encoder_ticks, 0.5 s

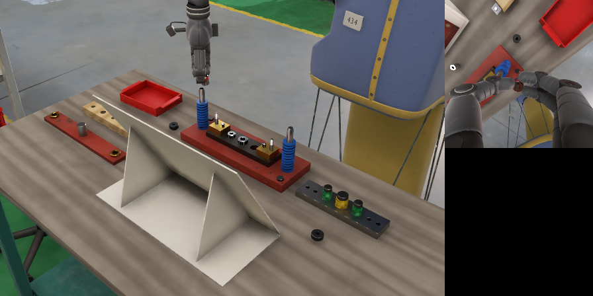R joints 132 55 -118 138 -78 21 -57, 523 -291 1010, 0 1 -100, -70 -72 0, 10, tips 0 -19 159, 15 9 158, -15 17 161. Torso joints 606. Camera 1372 626 1651, -58 -57 -58, -70 72 -1
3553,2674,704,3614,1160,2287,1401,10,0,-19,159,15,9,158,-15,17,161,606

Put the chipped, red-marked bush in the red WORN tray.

3630,2800,579,3552,1100,2253,942,0,0,-13,156,15,10,158,-15,9,157,606
